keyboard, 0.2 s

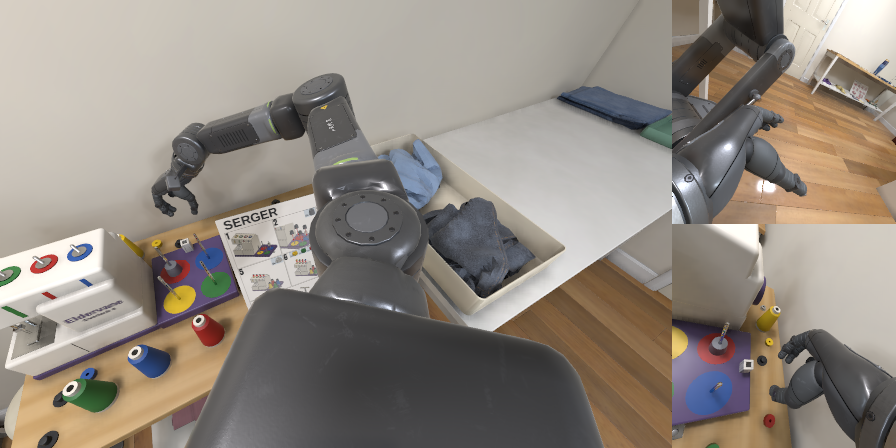R -406 518 495, -1 100 0, -100 -1 1, 44, tips 15 17 124, 24 76 126, 6 76 125, -10 40 66, -21 39 60. L 2 879 -423, 65 47 -60, -69 3 -73, 96, tips 15 12 123, 21 -106 124, 4 -106 125, -13 -107 122, -28 -104 102. Base. Head -77 49. Camera 1432, 1 75 66, 100 -1 0

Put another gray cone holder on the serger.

R> d30 f15 w34 q2 x1
